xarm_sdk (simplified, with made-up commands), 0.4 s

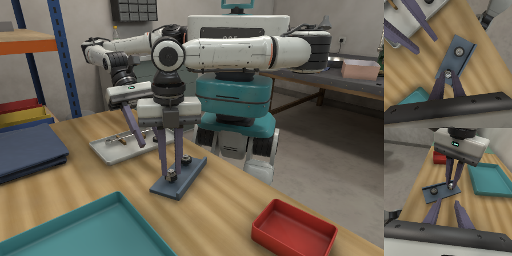R 459 -126 875, 41 62 -67, 84 -55 0, 42. L 526 -36 848, 1 0 -100, -51 86 -1, 20. Base. Camera 964 186 1175, -85 -33 -42, -36 93 0
right.set_servo_cartesian([458.8, -126.5, 874.6, -179.7, -48.0, 56.4])
right.set_gripper_position(279)
left.set_servo_cartesian([526.0, -36.0, 848.2, -179.5, 0.3, -149.1])
left.set_gripper_position(134)
base.move(0.0, 0.0, 0.0)

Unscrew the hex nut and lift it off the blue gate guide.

right.set_servo_cartesian([458.9, -126.5, 874.5, -179.7, -48.1, 56.5])
left.set_servo_cartesian([526.1, -36.2, 848.2, -180.0, 0.4, -202.5])
